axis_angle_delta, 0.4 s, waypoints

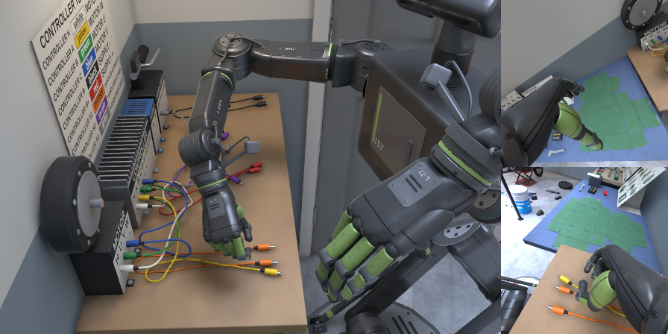R 395 23 936, -41 9 -91, 29 95 -4, 7, tips 18 31 106, 18 63 108, 6 43 74, -10 40 66, -21 39 60. L 329 334 1232, 0 0 -100, -100 0 0, 96, tips 15 12 123, 21 -106 124, 4 -106 125, -13 -107 122, -28 -104 102. Base. Camera 540 620 1634, -19 -76 -63, -96 26 -2

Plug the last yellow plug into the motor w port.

right position: -1.5 1.0 -2.8; rotation: 0.15 -0.05 -0.99 10.7; gripper: 0.7; thumb: 0.0 0.0 0.0; index: 0.0 0.0 0.0; middle: 0.0 0.0 0.0; little: 0.1 0.0 0.0
left position: 0.0 0.1 0.0; thumb: 0.0 0.0 0.0; middle: 0.0 0.0 0.0
base: 0.0 0.0 0.0
